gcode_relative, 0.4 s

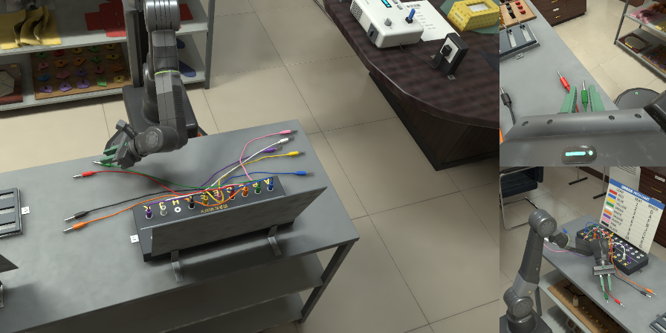R 425 -247 53, -38 -69 -62, -88 48 1, 23. Base. Camera 1375 -250 1232, -54 29 -79, 33 94 12

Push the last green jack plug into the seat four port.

G91 G1 X-1.0 Y0.1 Z-4.6
